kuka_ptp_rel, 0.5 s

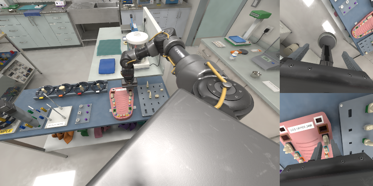R joints 84 45 -114 88 -61 -3 -9, 518 -387 71, 0 0 -100, -62 -79 0, 29. L joints 138 20 -100 125 -67 40 -160, 371 112 463, 0 0 -100, 0 -100 0, 110. Torso joints 911. Base. Head -47 52. Camera 103 -55 717, 43 -45 -78, -73 -69 0

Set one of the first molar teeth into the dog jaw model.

R: PTP_REL {A1 5.88, A2 14.85, A3 1.09, A4 15.66, A5 -5.83, A6 -2.25, A7 -0.31}
R: GRIP(35.7)
L: PTP_REL {A1 -0.03, A2 -0.11, A3 -0.06, A4 -0.18, A5 -0.03, A6 0.02, A7 -0.12}
